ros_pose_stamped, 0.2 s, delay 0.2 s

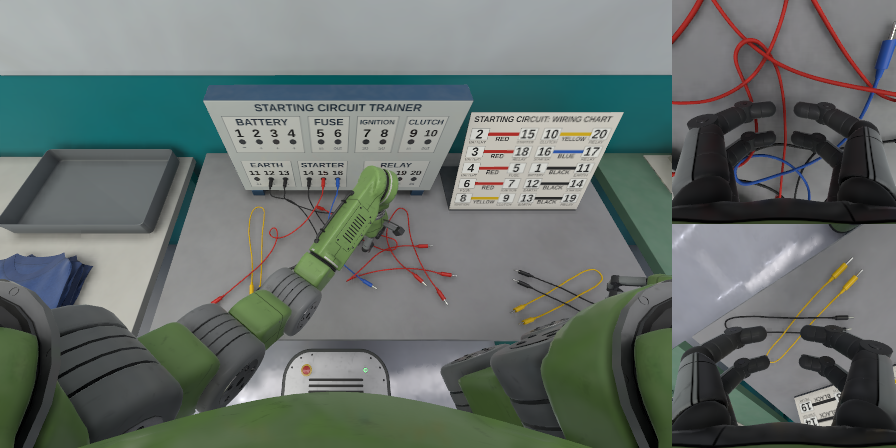R 244 -642 975, 6 -3 -100, 48 88 0, 33, tips 19 -24 131, 18 24 131, -18 24 131, -18 -24 131. L 473 -101 852, -2 -3 -100, -81 59 0, 17, tips 19 17 131, 18 -16 131, -18 -16 131, -18 16 131. Base. Head 0 60. Camera 99 -3 1592, 50 0 -87, 0 -100 0
right_pose: {position: {x: 0.2444, y: -0.6421, z: 0.9753}, orientation: {x: 0.248, y: 0.968, z: -0.007, w: 0.034}}
right_gripper: {position: 0.0326}
right_thumb: {thumb_x: 0.0185, thumb_y: -0.0243, thumb_z: 0.1308}
right_index: {index_x: 0.0184, index_y: 0.0243, index_z: 0.1309}
right_middle: {middle_x: -0.0184, middle_y: 0.0242, middle_z: 0.1308}
right_ring: {ring_x: -0.0184, ring_y: -0.0243, ring_z: 0.1306}
left_pose: {position: {x: 0.4733, y: -0.1011, z: 0.8516}, orientation: {x: 0.452, y: -0.892, z: 0.008, w: 0.017}}
left_gripper: {position: 0.0170}
left_thumb: {thumb_x: 0.0187, thumb_y: 0.0168, thumb_z: 0.1307}
left_index: {index_x: 0.0184, index_y: -0.0162, index_z: 0.1308}
left_middle: {middle_x: -0.0184, middle_y: -0.0162, middle_z: 0.1306}
left_ring: {ring_x: -0.0184, ring_y: 0.0161, ring_z: 0.1308}
base: {forward: 0.0000, left: 0.0000, turn_left: 0.000}
head: {pan: 0.001, tilt: 1.047}

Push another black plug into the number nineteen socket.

right_pose: {position: {x: 0.2445, y: -0.6420, z: 0.9754}, orientation: {x: 0.247, y: 0.968, z: -0.008, w: 0.033}}
right_gripper: {position: 0.0324}
right_thumb: {thumb_x: 0.0185, thumb_y: -0.0242, thumb_z: 0.1308}
right_index: {index_x: 0.0184, index_y: 0.0244, index_z: 0.1309}
right_middle: {middle_x: -0.0184, middle_y: 0.0243, middle_z: 0.1307}
right_ring: {ring_x: -0.0184, ring_y: -0.0244, ring_z: 0.1305}
left_pose: {position: {x: 0.4724, y: -0.1004, z: 0.8213}, orientation: {x: 0.471, y: -0.882, z: 0.012, w: 0.019}}
left_gripper: {position: 0.0171}
left_index: {index_x: 0.0184, index_y: -0.0164, index_z: 0.1312}
left_middle: {middle_x: -0.0184, middle_y: -0.0164, middle_z: 0.1310}
left_ring: {ring_x: -0.0184, ring_y: 0.0163, ring_z: 0.1309}
